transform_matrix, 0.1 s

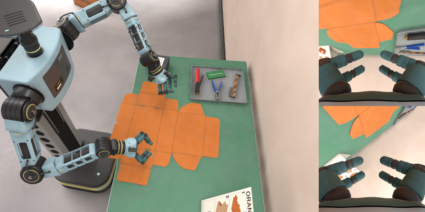R 565 -185 177, 86 33 -38, -4 80 60, 29, tips 19 -23 109, 19 23 109, -19 23 109, -19 -23 109. L 608 160 164, 61 -24 -75, 25 96 -10, 29, tips 19 23 109, 19 -23 109, -19 -23 109, -19 23 109. Base. Camera 688 -662 1220, -10 56 -82, 98 18 0
right matrix: -0.502 -0.038 0.864 0.565 0.500 0.802 0.326 -0.185 -0.705 0.596 -0.384 0.177; gripper: 0.029; thumb: 0.019 -0.023 0.109; index: 0.019 0.023 0.109; middle: -0.019 0.023 0.109; ring: -0.019 -0.023 0.109
left matrix: -0.749 0.249 0.614 0.608 0.124 0.963 -0.239 0.160 -0.651 -0.103 -0.752 0.164; gripper: 0.029; thumb: 0.019 0.023 0.109; index: 0.019 -0.023 0.109; middle: -0.019 -0.023 0.109; ring: -0.019 0.023 0.109
base: 0.000 0.000 0.000

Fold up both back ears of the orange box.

right matrix: -0.607 0.058 0.793 0.581 0.367 0.905 0.215 -0.184 -0.705 0.422 -0.570 0.163
left matrix: -0.919 0.129 0.372 0.611 0.072 0.984 -0.161 0.190 -0.386 -0.121 -0.914 0.140; gripper: 0.030; ring: -0.019 0.024 0.110
